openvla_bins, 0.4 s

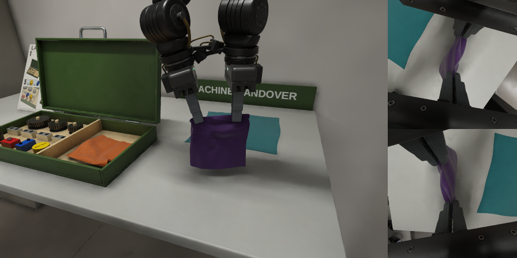R 97 -32 556, 2 89 46, -1 -46 89, 5. L 9 -29 555, 30 84 44, 1 46 -89, 3. Base. Camera 367, -2 -91 -42

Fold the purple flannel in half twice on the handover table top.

127 124 133 134 168 146 14 129 118 147 134 167 146 0 128 128 128
